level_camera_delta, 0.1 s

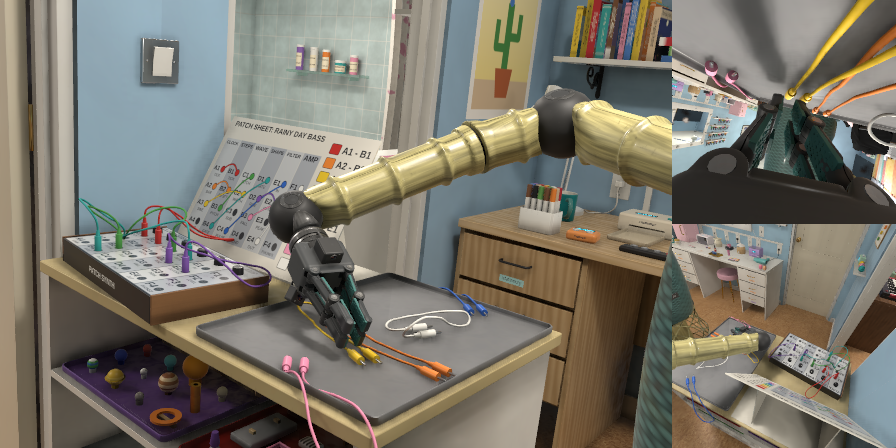R 47 349 881, 40 45 -80, 89 0 45, 14. Base. Camera 1217, 2 23 97, 100 -8 0

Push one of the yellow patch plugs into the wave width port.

R500506500 B500500500
